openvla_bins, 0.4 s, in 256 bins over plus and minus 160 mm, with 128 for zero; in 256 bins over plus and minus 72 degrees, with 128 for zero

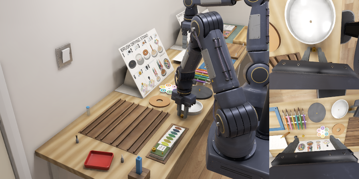R 291 -252 1516, 2 88 48, -51 43 -75, 110. L 232 122 1373, 2 88 48, 70 33 -63, 26. Camera 790, -2 -87 -48

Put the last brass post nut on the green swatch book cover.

128 128 128 128 128 128 255 127 129 129 128 128 128 42
